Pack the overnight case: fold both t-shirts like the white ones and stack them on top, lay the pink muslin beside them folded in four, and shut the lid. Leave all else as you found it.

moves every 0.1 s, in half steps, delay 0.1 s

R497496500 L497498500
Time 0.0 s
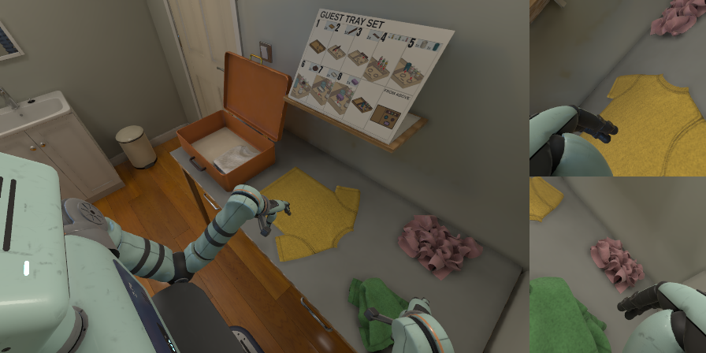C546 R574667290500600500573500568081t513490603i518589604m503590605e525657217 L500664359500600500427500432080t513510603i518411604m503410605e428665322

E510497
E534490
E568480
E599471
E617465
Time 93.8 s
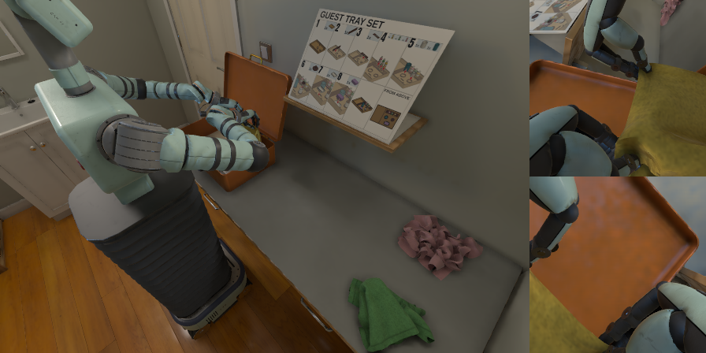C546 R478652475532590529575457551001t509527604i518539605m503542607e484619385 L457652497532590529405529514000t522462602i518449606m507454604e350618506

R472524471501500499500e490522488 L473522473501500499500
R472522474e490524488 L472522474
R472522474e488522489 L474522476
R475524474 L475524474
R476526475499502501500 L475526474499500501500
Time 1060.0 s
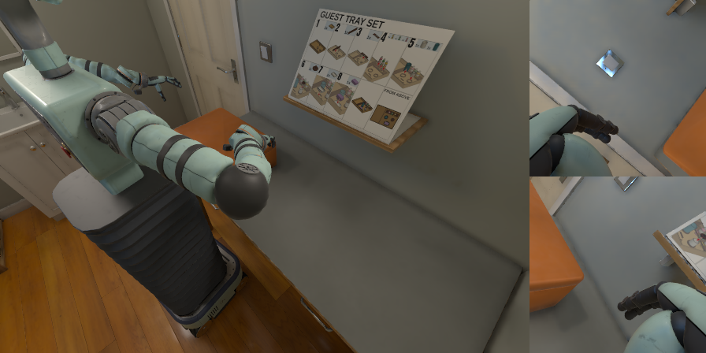C546 R491640412507598516542483589081t512490603i518589604m503589605e487575316 L378633526537590521422543455080t513511603i518411604m503410606e279574488

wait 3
L499496498
hold
hold
E495510
E486533
E476560
E470574
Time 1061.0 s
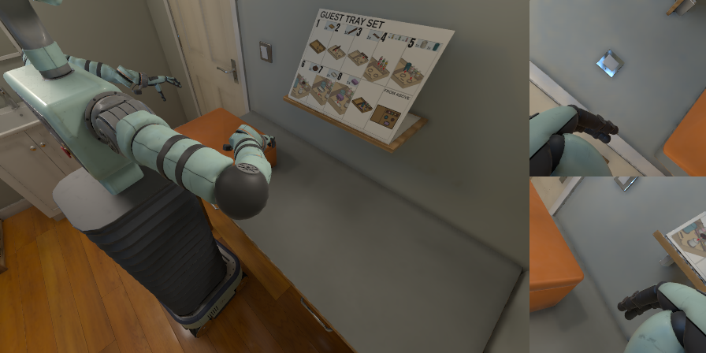C546 R491640412507598516542483589081t512490603i518589604m503589605e487575316 L378633526537590521422543455080t513511603i518411604m503410606e279574488

E474566
hold
hold
hold
hold
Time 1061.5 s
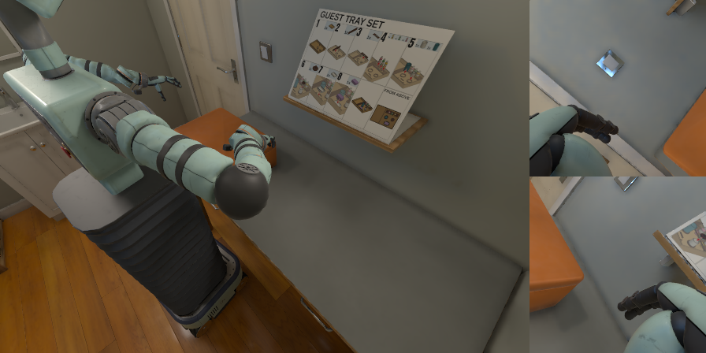C546 R491640412507598516542483589081t512490603i518589604m503589605e487575316 L378633526537590521422543455080t513511603i518411604m503410606e279574488

hold
hold
hold
hold
hold
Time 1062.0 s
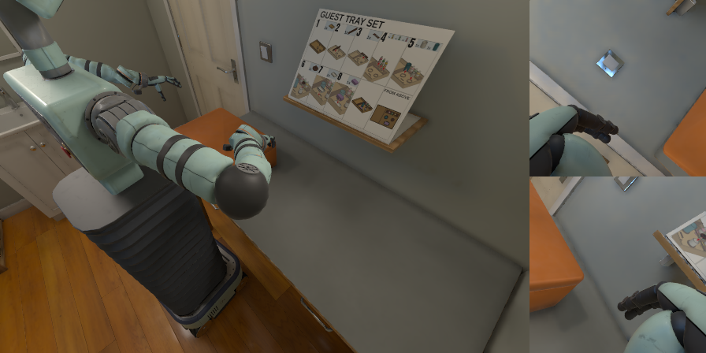C546 R491640413507598516542483589081t512490603i518589604m503589605e487575316 L378633526537590521422543455080t513511603i518411604m503410606e279574488

hold
hold
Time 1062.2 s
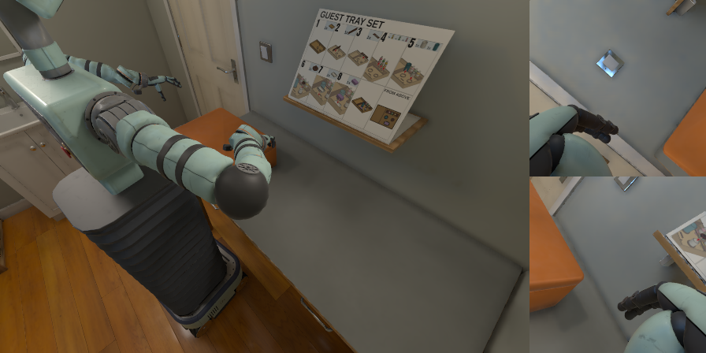C546 R491640412507598516542483589081t512490603i518589604m503589605e487575316 L378633526537590521422543455080t513511603i518411604m503410606e279574488

hold
hold
hold
hold
hold
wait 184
done
